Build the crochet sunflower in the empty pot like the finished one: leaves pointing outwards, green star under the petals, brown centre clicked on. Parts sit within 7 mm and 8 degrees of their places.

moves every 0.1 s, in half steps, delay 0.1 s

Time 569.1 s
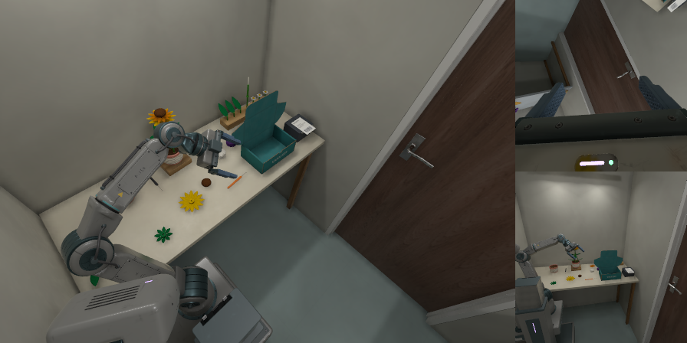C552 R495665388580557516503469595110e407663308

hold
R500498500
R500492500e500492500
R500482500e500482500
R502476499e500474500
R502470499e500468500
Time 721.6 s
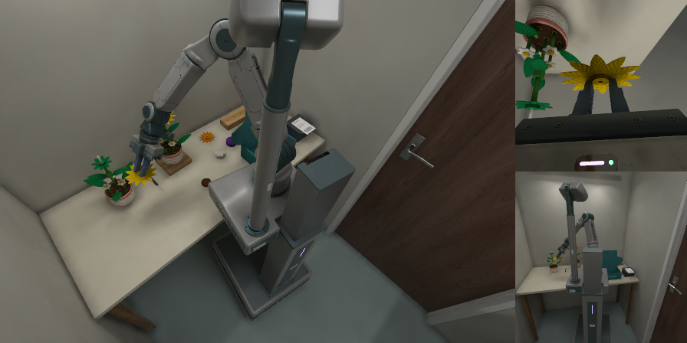C552 R404692389465580451582500442022e488584428

R402418516500548500500
R395440527499548503500
R396464530499544504500
R415492528499534503500
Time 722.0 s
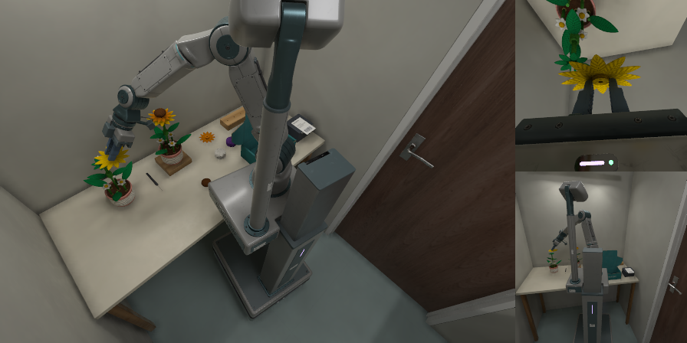C552 R384674392451580465558500418022e487581415

R442516521499524503500
R469528513499514503500
R489528506501506502500
R499522504
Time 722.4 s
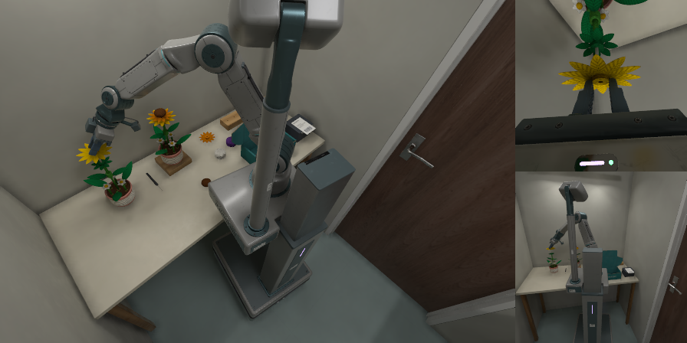C552 R370676397444579474541500409022e479585413

R503512501
hold
hold
hold
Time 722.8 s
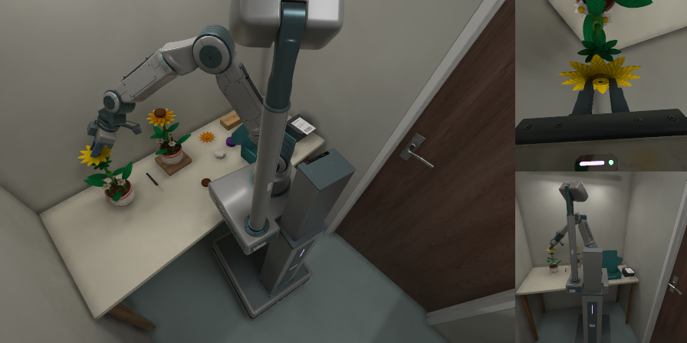C552 R370679397444579475541500409022e478586413

R500502500
R499504498
R499506498
R500508500
R501508502
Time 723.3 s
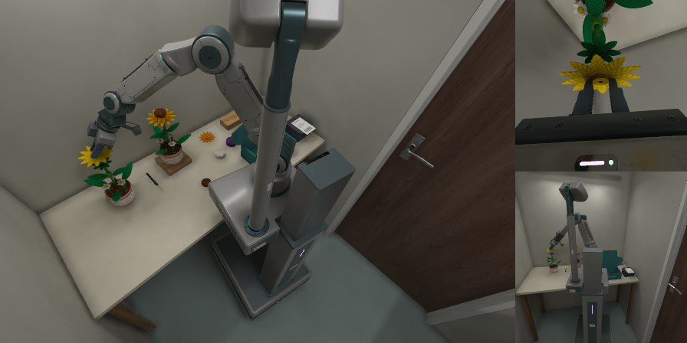C552 R370680397444579475541500409022e477586413

R502508499
R502506499
hold
hold
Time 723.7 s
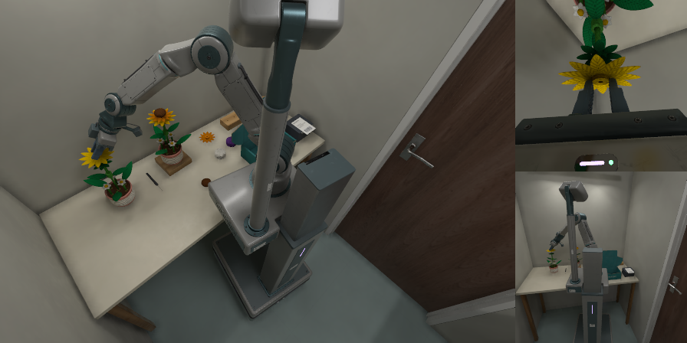C552 R370681397444579475541500409022e477586414

hold
R500512500
R500526500
R500530500
R500526500
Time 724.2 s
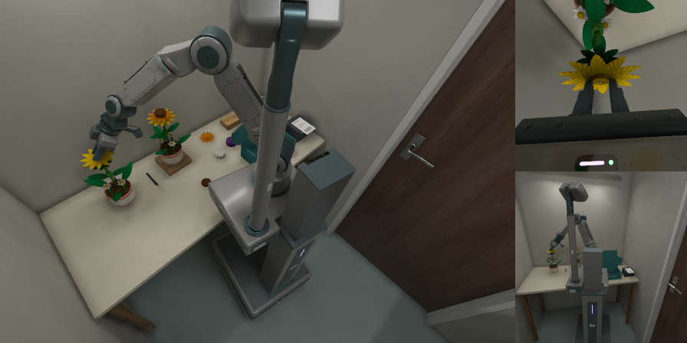C552 R370684397444579475541500409022e475587415

R500518500
R500512500
hold
hold
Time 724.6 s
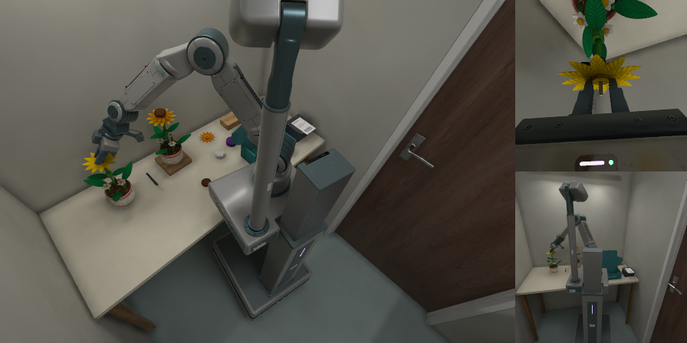C552 R370688397443579475541500409022e474589416

hold
hold
R501504502499500498512
hold
R500502500
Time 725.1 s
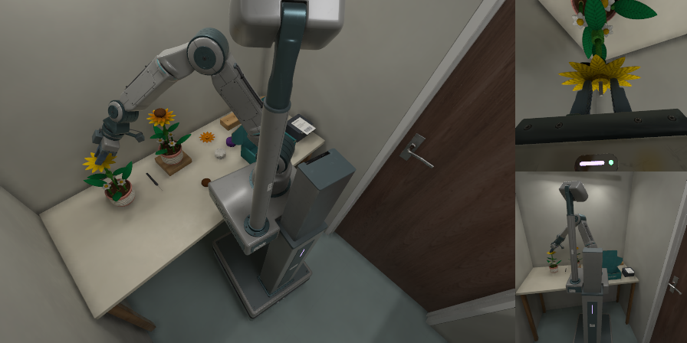C552 R370688397444579475540500409033e473589417

R501502497500500500500
R507492502
R515474507
R525454510
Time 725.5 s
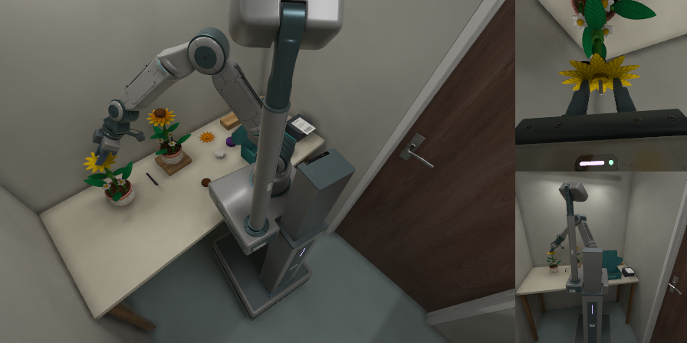C552 R371687397444579475540500409034e474589417

R530446513
R543444521500502500500
R565446532500504500500e577460496
R589450543499506498500e594458494
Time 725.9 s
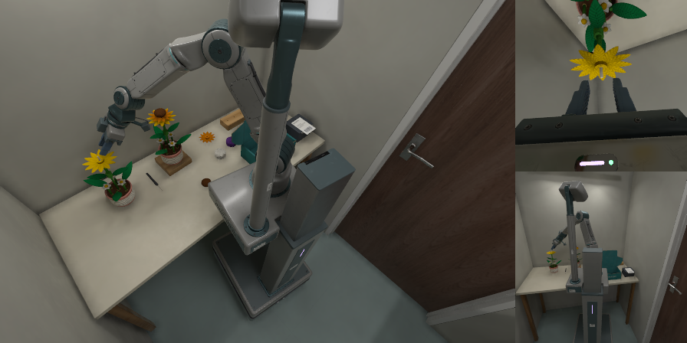C552 R379676401443579476540500408034e484582415

R605460550501508497500
R610474554501506497500
R612486558499506498500
R612494564499508498500
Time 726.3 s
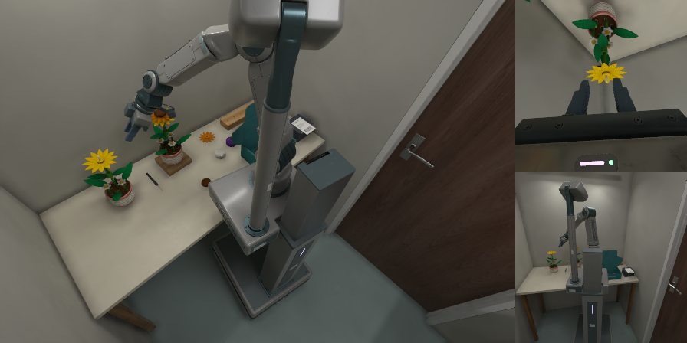C552 R401668412443579479535500406034e505574411

R611502569501508497500
R608512572501508497500
R603524576501510496500
R595534583501510496500
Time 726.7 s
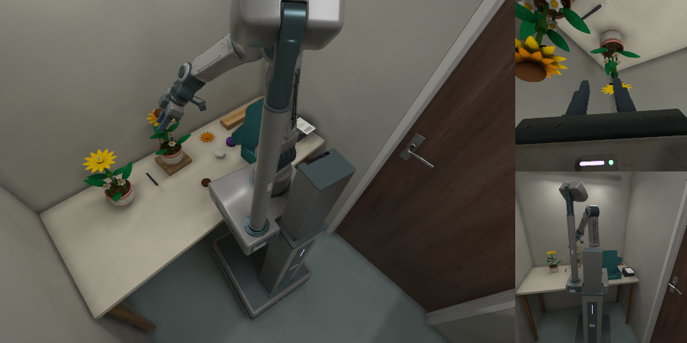C552 R425669427443580483528500404034e520571402

R586546586502508495500
R576558590502508495500
R564568592501508496500
R552576592501508496500
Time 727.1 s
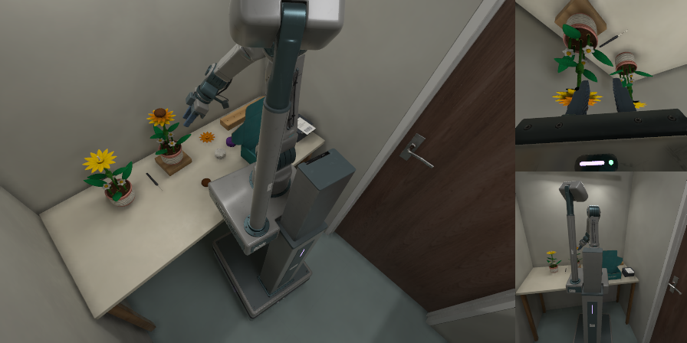C552 R443679445444582488522500402034e521571405

R541584592501508496500
R533588592501508496500
R524590591501506497500
R519592589501506497500
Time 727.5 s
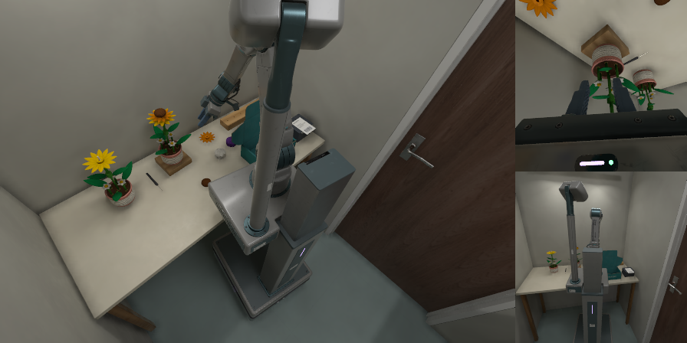C552 R451698465445583490517499401034e513575426

R514594586501506497500
R509598584501506497500
R503600582
R499598575501504497500
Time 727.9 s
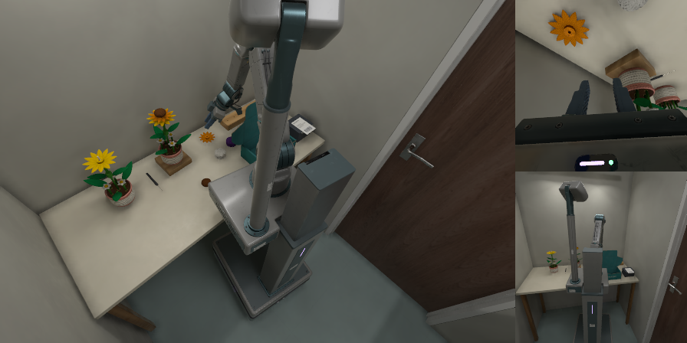C552 R453719484446584492513499401034e506589451

R495592563501506497500
R491578546
R489560527
R489542512502502499500
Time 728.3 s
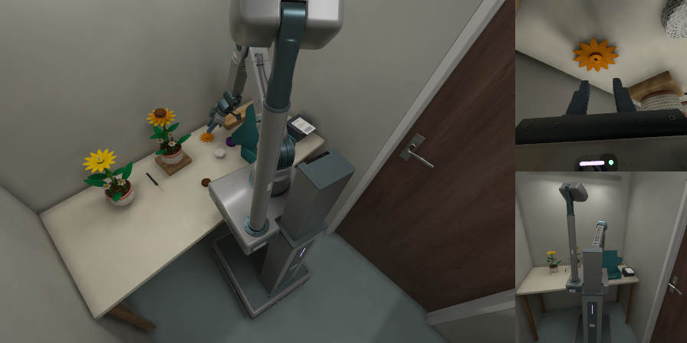C552 R452737496447585493511499401034e502605468

R491530503
R493520498
hold
hold
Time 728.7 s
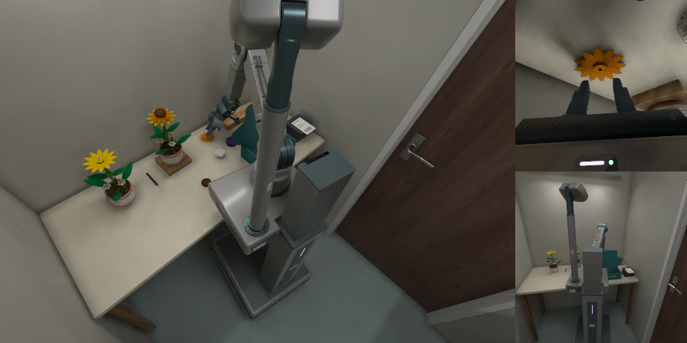C552 R450743496447585494510500401034e501612473

hold
hold
R494514500
R487530500
R485536501
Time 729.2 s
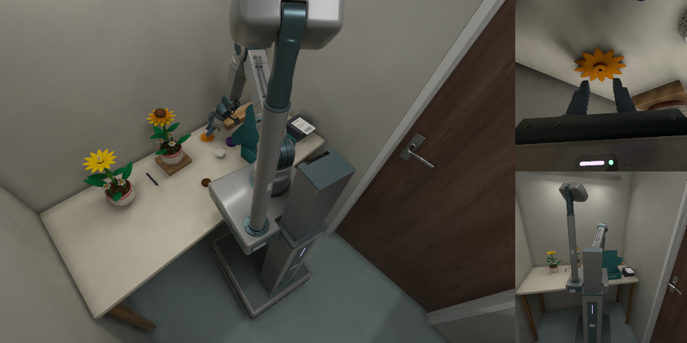C552 R450744496447585495510500400034e501613474

R487534498
R493520498
hold
hold
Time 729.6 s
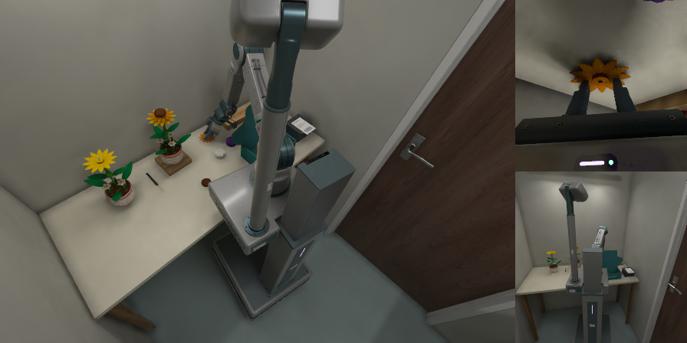C552 R447751496447585494510500401034e500619477

hold
R500502500500500500482
hold
hold
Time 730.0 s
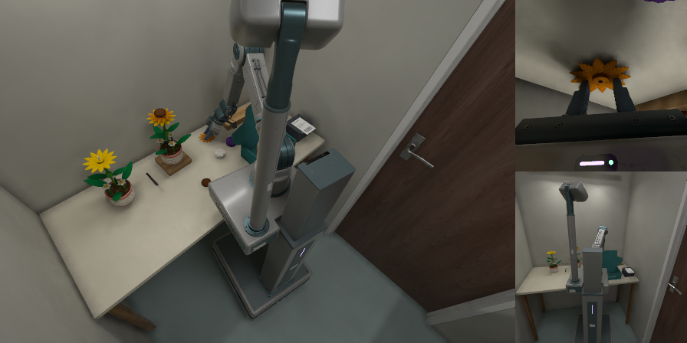C552 R447751496447585495510500400033e500619477

hold
R499496498
R499476498500500500491
R500452500
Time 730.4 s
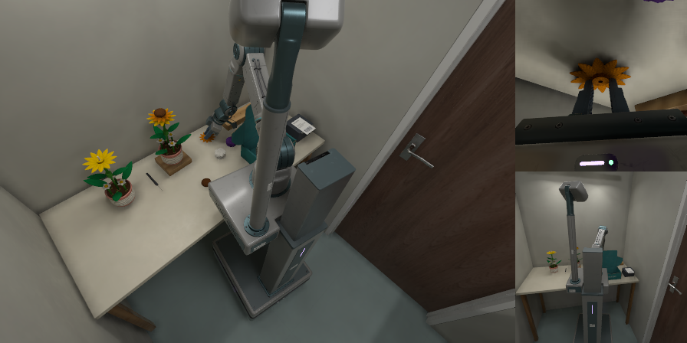C552 R447750496447585495510500400022e500618477

R499430498
R500414494
R498394488499500503500
R496382482499500504500
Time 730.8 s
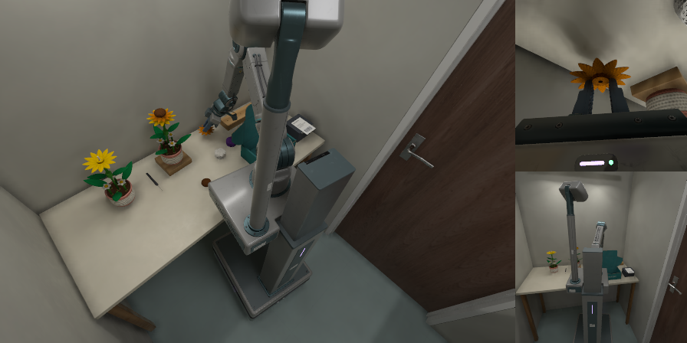C552 R447734495447585495510500400022e500607469

R496378476499502504500
R494378470499504504500
R489380464499504504500
R487382458498504505500
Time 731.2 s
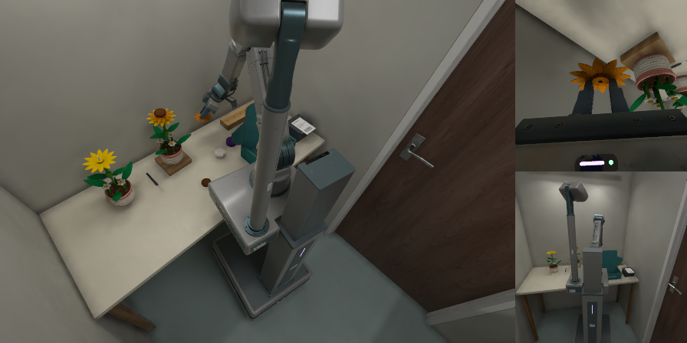C552 R446708490444583496508501400022e504589450

R485384452498504507500
R483388447500504506500
R479392440499502504500
R472398433499500504500
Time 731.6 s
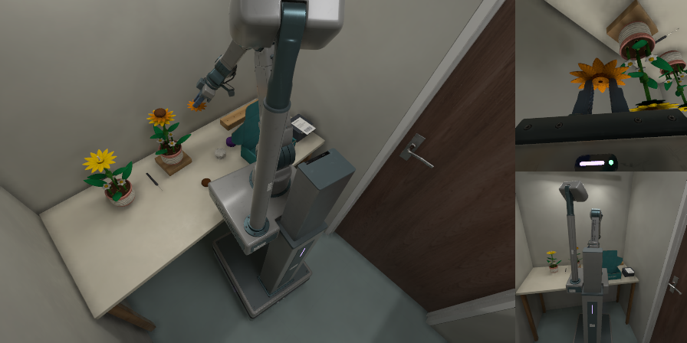C552 R443683479441580498504501400022e511577428

R463408426499498504500
R457418420499496503500
R445434411498490501500
R433452407499486498500
